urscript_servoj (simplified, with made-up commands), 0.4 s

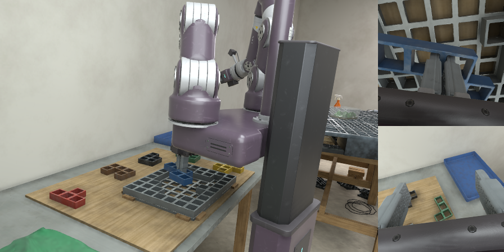R joints 44 -16 31 146 139 52 2, 372 -334 421, 90 -17 -39, -11 -98 17, 94. L joints -46 24 67 73 -2 16 132, 289 -49 88, 1 1 -100, -99 11 0, 8. Torso joints 814. Base. Camera -408 768 496, 62 -75 -21, -76 -65 8
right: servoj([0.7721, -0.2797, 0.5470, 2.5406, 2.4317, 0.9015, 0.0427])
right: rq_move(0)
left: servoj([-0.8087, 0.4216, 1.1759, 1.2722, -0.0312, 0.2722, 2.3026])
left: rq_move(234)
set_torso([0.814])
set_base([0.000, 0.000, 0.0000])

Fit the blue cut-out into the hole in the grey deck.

left: servoj([-0.9156, 0.4924, 1.1625, 1.2281, -0.0024, 0.2621, 2.6813])
left: rq_move(255)
